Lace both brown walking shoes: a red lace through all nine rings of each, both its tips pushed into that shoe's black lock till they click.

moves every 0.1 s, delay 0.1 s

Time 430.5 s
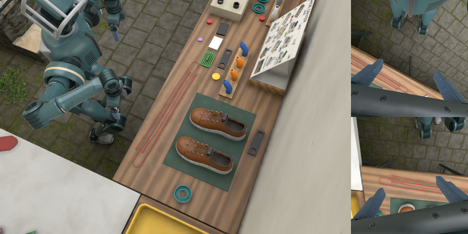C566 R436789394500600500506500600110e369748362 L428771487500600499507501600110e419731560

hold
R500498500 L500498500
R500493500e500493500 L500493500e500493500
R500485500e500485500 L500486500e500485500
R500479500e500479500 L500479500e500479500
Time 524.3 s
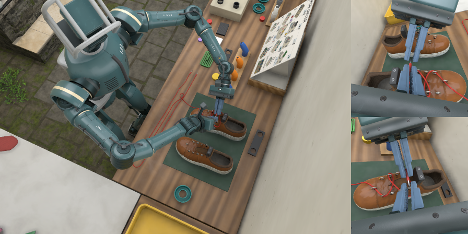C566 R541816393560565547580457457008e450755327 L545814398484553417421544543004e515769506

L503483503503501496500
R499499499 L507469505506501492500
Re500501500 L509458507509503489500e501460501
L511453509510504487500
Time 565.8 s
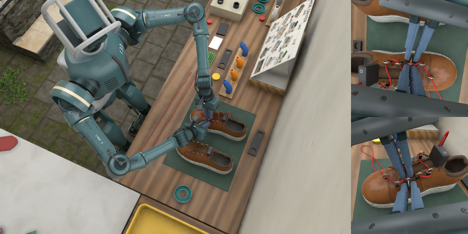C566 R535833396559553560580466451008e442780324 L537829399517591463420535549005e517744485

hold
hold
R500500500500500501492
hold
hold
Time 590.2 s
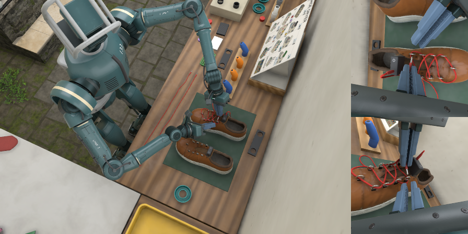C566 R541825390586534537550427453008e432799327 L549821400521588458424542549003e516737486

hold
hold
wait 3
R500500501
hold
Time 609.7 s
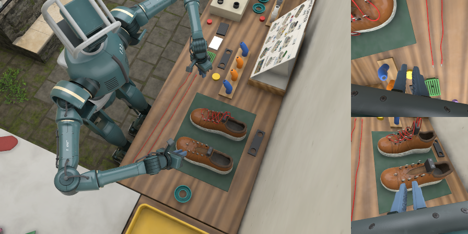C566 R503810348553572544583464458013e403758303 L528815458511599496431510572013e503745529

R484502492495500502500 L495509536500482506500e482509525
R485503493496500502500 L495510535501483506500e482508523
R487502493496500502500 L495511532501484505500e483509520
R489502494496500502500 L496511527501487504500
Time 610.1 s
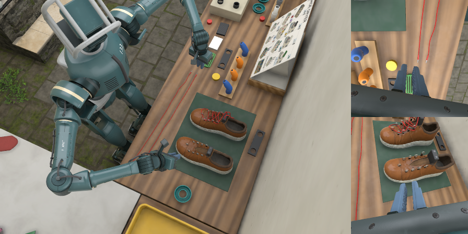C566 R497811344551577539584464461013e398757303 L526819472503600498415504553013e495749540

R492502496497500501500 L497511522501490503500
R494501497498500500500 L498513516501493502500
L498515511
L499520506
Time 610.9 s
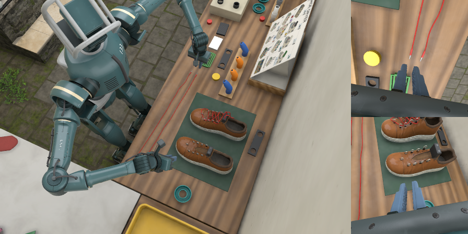C566 R495811343550578537585464461013e395756303 L525840479500600499411500546013e493755542

L499515500
hold
hold
hold
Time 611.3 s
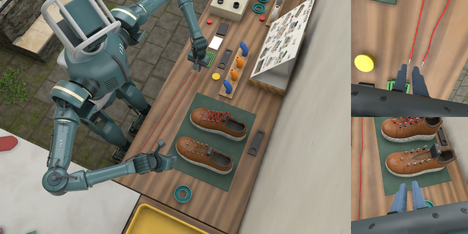C566 R495811343550578537585464461013e395756303 L525842479500600499411501546013e494756541

L501506500e501506500
L501512501e502509500
L501514501e503507498
Re500496500 L501512501e503504496
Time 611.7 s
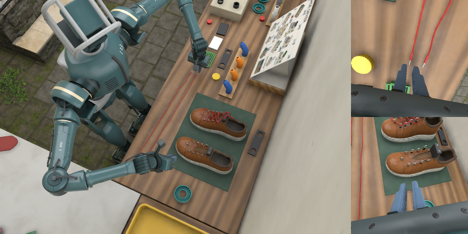C566 R495812343550578537585464461013e395757303 L525846479500600499411501546013e495759541

L500510501e502502498
L500509500e502502498
L499508500
R500500500 L500506500
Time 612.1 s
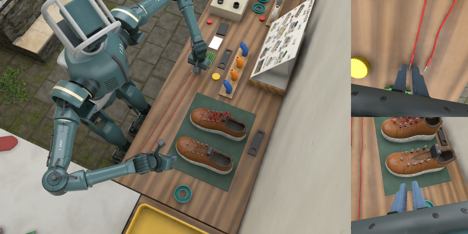C566 R495812343550578537585464461013e395756303 L525850480500600499411501546013e496760540

L500504500
hold
hold
L500500500500500500487
hold
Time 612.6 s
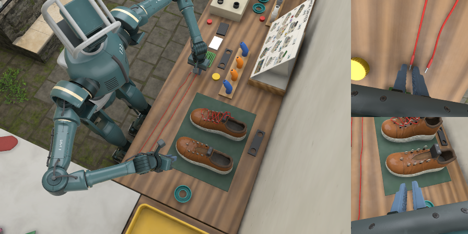C566 R495811343550578537585464461013e395756303 L525851480501600499411501546013e496760539

hold
hold
hold
hold
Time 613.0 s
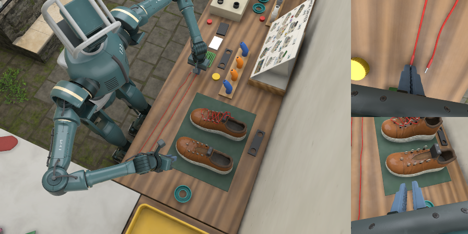C566 R495811343550578537585464461013e395756303 L525851480501600499411501546002e496760539

L500491500
L500481499
L497471493
L494465485501500500500
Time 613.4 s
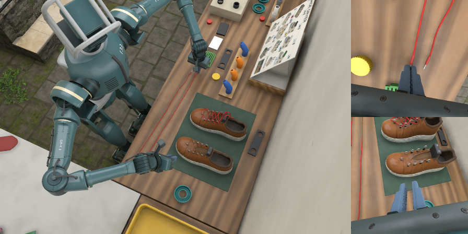C566 R495811343550578537585464461013e395756303 L525844479501600499411501546002e494758541

L489462475502499500500
L485462466503499501500
L482467460503499501500
R500500500499500499500 L481474457e525484467
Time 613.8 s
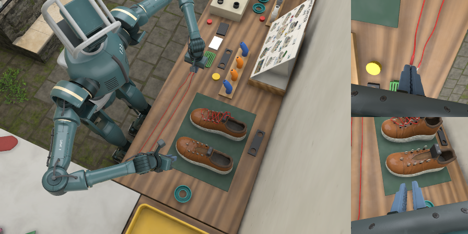C566 R495811343550578537585464461013e395756303 L519828465500600503411499545002e501754534

L479483456502500500500
R500500500500500500500 L478489455503500500500
L476494453502499501500
L475495451502499501500
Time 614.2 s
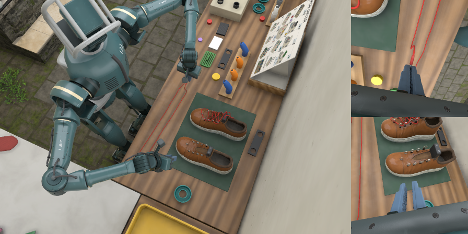C566 R495811343551578537585463462013e395756303 L508822443499600507410496544002e512749515

L475496450e517494442
L475497450502500500500e512493439
L476497449502499500500e507495438
L478496448502499500500
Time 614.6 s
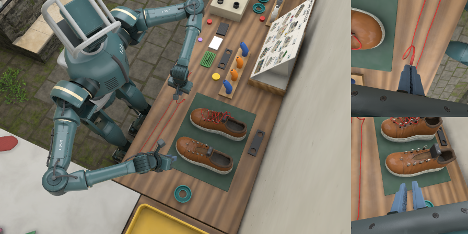C566 R495811343551578537585463462013e395756303 L497821421499599511410495543002e517747489

L480495448
R500500500 L484495448501500500500
R499499499 L489493448502499500500
R498499496 L495490448502499500500
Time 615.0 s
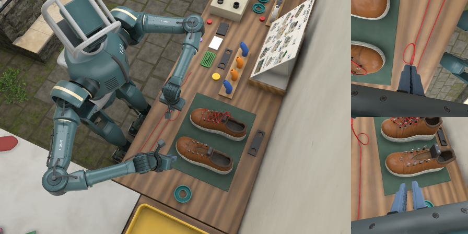C566 R494811343551578537585463462013e395756303 L491818399499599514409493541002e515747464

R494499488 L502484448502500500500
R492499483 L508481451502500500500
R495500492501500498500 L514487460
R501502508502500495500 L517495469501500500500
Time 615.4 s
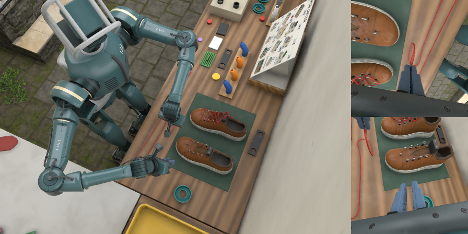C566 R492811339552577537584462461013e391757303 L493812381498599517409491541002e507747445

R509505530503501491500 L519503479501499500500
R513509546504501487500 L519508486501499499500
R514512550504501487500 L518511490501500499500
R512512546504501488500 L516512491
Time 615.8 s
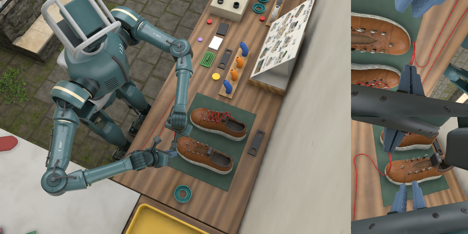C566 R497814355564566540577451458013e395759303 L501814374498598519409490540002e502751438

R508513533503500493500 L513514493
R504514518 L509516495
R502510506500500499500 L504511497500500500500
hold
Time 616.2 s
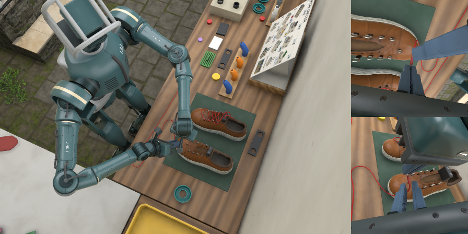C566 R499820365568561542574448457013e401764303 L505820371498598519409490540002e500755435

hold
hold
R503504501
R506507503499499501500
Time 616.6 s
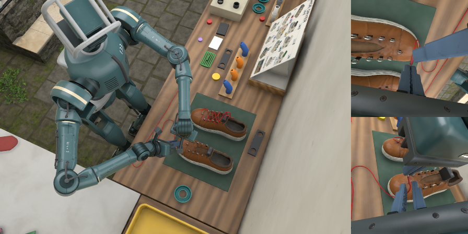C566 R499820365568561542573447457013e401764303 L505820371498598519409490540002e500755435

R508508504
R508507504499499500500e513500502
hold
hold
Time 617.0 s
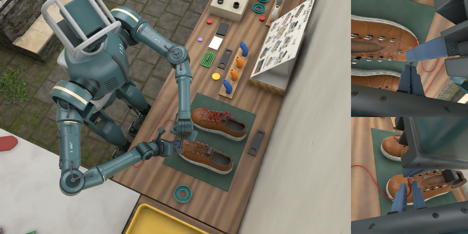C566 R502823366567561542574447459013e406764304 L505820371498598519409490540002e500755435

R500500500
R500500500500500500487
hold
hold
hold
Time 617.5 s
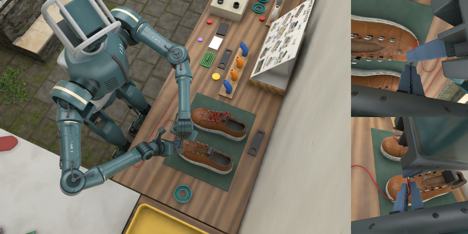C566 R502823366567561542574447459005e406764304 L505820371498598519409490540002e500755435

hold
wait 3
L501500500500500500510
L501500500500500500507
hold
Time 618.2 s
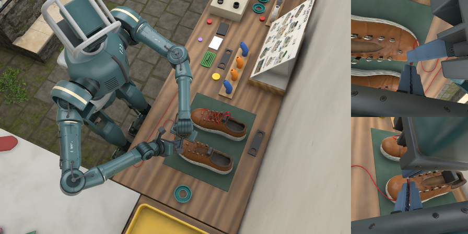C566 R502823366567561542574447459005e406765304 L505820371498598519409490540008e500755435

hold
L500496501
L502489503
R501501500500500502500 L504488502498499502500
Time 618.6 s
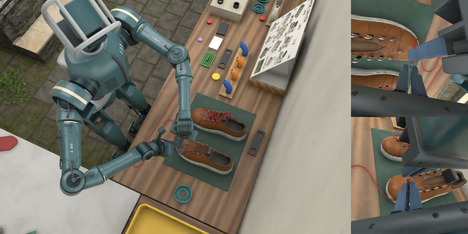C566 R502823366567561542574447459005e406765304 L505818372498598519409490540008e501754436

R502502499501500505500 L505495501494498505500
R504503498501499510500 L507502499490498509500
R505504497501499514500 L508504499485497513500
R506505497501499516500 L508505498482496516500
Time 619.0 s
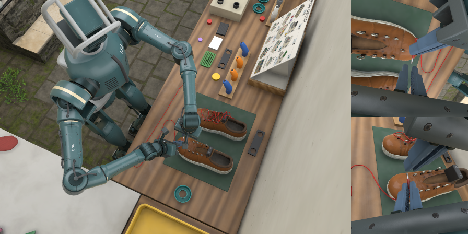C566 R504825365556571543582461459005e411761305 L509817372482598501409483539008e506756443

R506505497501499517500 L508505498481496517500
R506505497501499517500e524494507 L507505497480496517500
R505505496501500516500 L507506497479495516500
R504505496500500514500 L506506498480495514500
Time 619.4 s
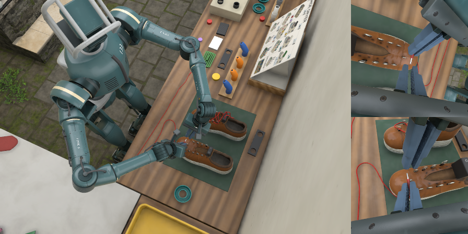C566 R506827363536582545590482459005e421759308 L512820370460587471412473540008e513766457

R504505496500500511500 L504506499482496511500
R502504497500500507500 L502505499483497504500
R500503497 L500505499485498495500
R499502497 L499504500487498487500
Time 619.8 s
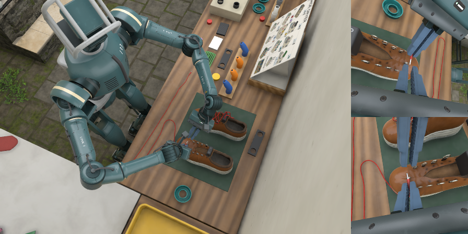C566 R507829362529585544591490459005e425759309 L513822370461577450411483542008e515774469

R499502497 L499504501488498481500e506495527
R499502497 L499503501489499477500
R499502498 L499502501490499476500
R498502498 L498503501491498476500
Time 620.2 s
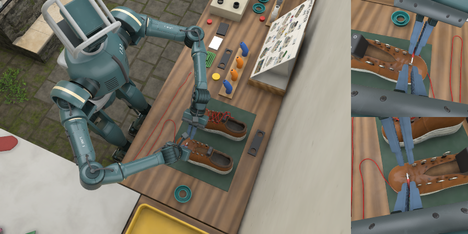C566 R507829361529585544591490459005e424760309 L512823370489577437410520540008e517771479

R498502498 L498504502491498475500
R498503497 L498504502493499478500
R499504497 L498505502495500484500
R499506498 L498508501497499490500
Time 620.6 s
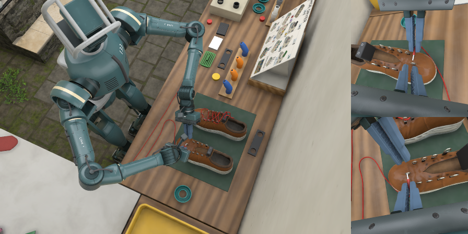C566 R506831360529585544591490459005e423760309 L511825371509571430419546536008e517771483

R499510498 L499511501
R499510498 L499511501500500499500
R500506500
hold
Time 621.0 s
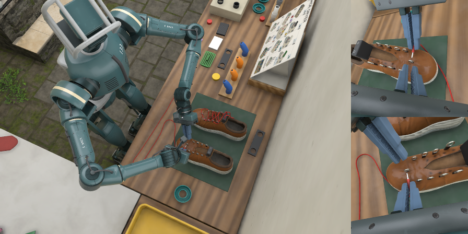C566 R506834359529585545591490459005e423762309 L511829372513570429420550535008e517774483

R500500500
hold
R500500500 L500501500502500503500
R501501502502500499500 L501502499507500509500
R502501504 L502503497510500513500
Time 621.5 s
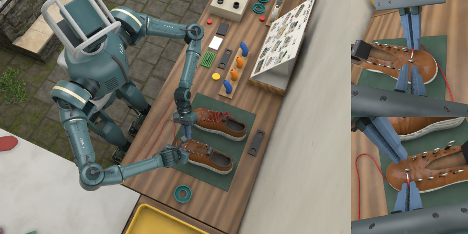C566 R506834360530584545591490459005e423762309 L511829372508573433418543537008e517772481

R503501504502501499500 L501502496509501514500
R503500505 L500504497507501513500
R503500506 L500504498506500512500
R503500507 L499505497506500511500
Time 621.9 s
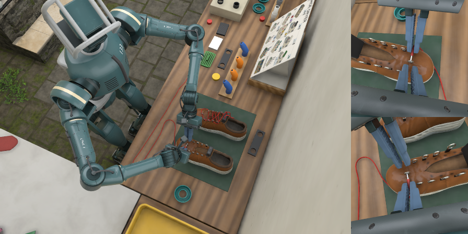C566 R507834362531583547590490458005e425763309 L511830370493581442412522541008e517770476

R504501508 L499506497505500510500
R503500507 L499505497503500507500
hold
L500500500500500501500
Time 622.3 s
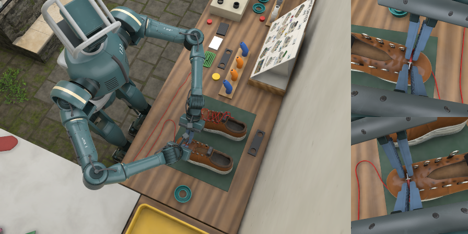C566 R508835365531583546590490458005e426763310 L511832369484582445410511542008e516772473

hold
L500501500500500500492
hold
hold
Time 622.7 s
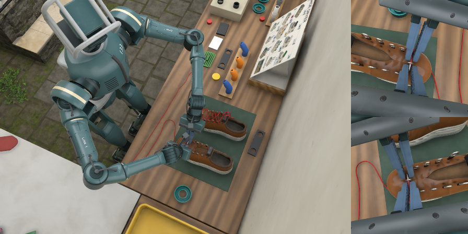C566 R508834364531583547590490458005e426763310 L511832369484582445410510542003e516772473

hold
L500500500
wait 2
R500500500500500500510
R500500500500500500504
L501500503
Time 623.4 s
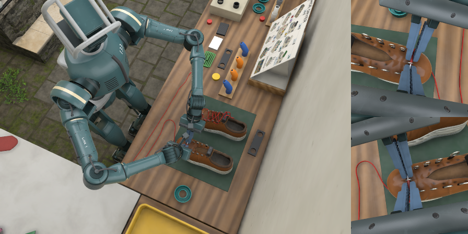C566 R508834364531583547590490459008e426763310 L511832369484582445410510542002e516772473

L503500507
L505500511
L506499512
L506498512
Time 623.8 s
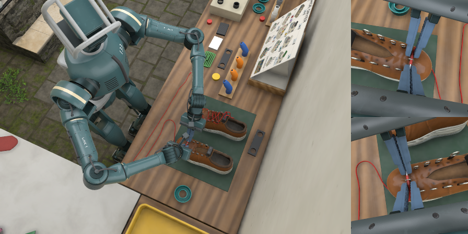C566 R508834364531583547590490458007e426763310 L512832372484582445410511542002e517772477

L506497512
R499498499 L505496512
R497494496 L505495512
R497488497 L504491511
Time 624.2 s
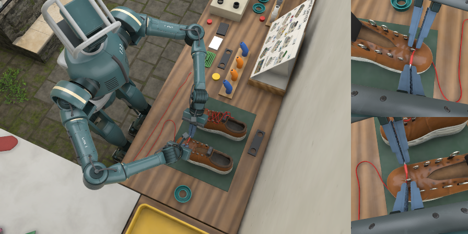C566 R507833364531583546590490458007e425763310 L515831378484582445410510542002e517771482

R499483502e499489499 L504486510
R503481509500500500505e504486501 L503486508
R505484515 L501490505
R508488521 L500495502
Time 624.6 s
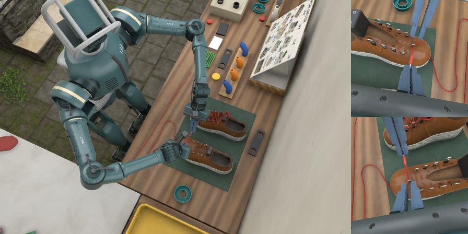C566 R508827366531583546590490458012e427758310 L516826381484582445410511542002e518769486

R512491527 L500496500
R511494524
R506497512 L500499500
hold
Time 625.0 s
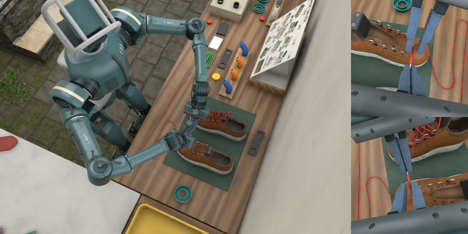C566 R512824375531583546590490458012e433756314 L516824382484582446410510542002e518768486

hold
hold
R500504502501500499500
R501507503502500499500
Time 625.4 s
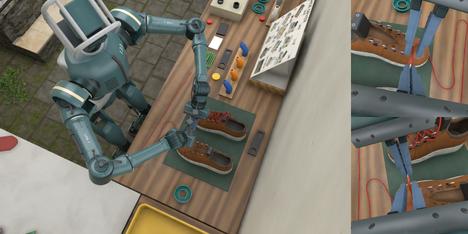C566 R512824376531583547590490458012e433757313 L516824382484582445410510542002e518768486

R502508504502500499500
R503507504
hold
R500502501
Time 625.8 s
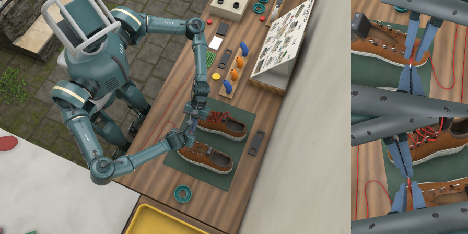C566 R513827377532581548590490458012e434759314 L516824382484582446410510542002e518768486

R500500500500500500488
R500500500
hold
hold
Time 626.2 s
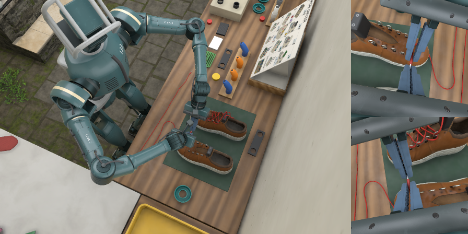C566 R513827377532582548590490458005e434759314 L516824382484582445410510542002e518768486

hold
hold
L500500500500499500510
L500500500500499500507
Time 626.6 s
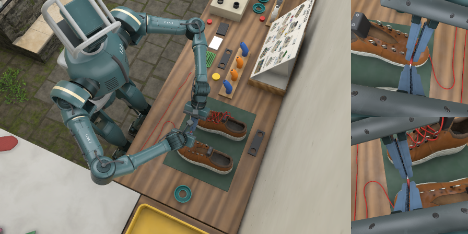C566 R513827377532582548590489458005e434759314 L516824382484582445410510542003e518768486

hold
hold
L502497504
L504492510e501491509
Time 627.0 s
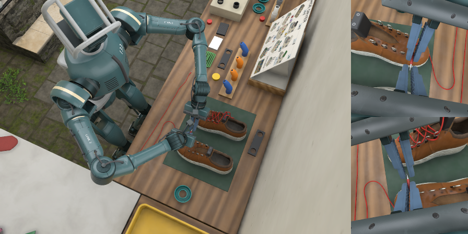C566 R513827377532581548590490458005e434759314 L516824382484582445410510542008e518768486

R500500499499500500500 L504491510498500499500e500494514
R500500497497500500500 L502496504495500497500e499501513
R501500493493499500500 L502501497490499494500e498506513
R500501489489499501500 L502505494486498491500
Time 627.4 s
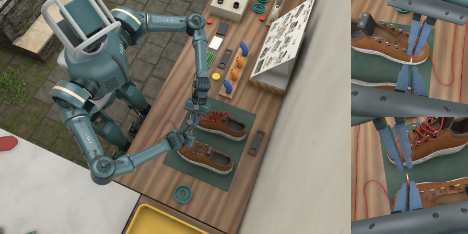C566 R513827376532583546590488459005e434757314 L518822384487580441410516541008e518767492

R501500487487500501500 L501505492483497489500
R500500487487500501500 L501505492482497488500
R500500486487499501500 L500506491481497487500
R500501485487499501500 L500507490482496487500
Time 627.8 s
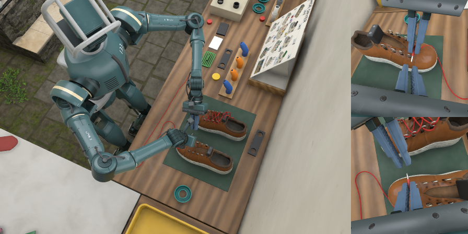C566 R513827371530590530591482462005e437751316 L518824381502563423413539530008e515775498

R501502485488499501500 L500507490484496489500
R501503487491499501500 L501508491488497491500
R501506489495500501500 L501510492493498494500
R500511491 L501512493
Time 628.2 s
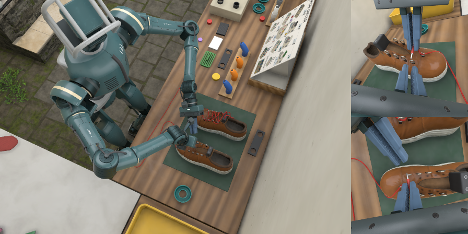C566 R513828365529594516592478467005e439749318 L518827377514545412419556516008e509792500

R500511494499500500500 L501510495
hold
hold
hold
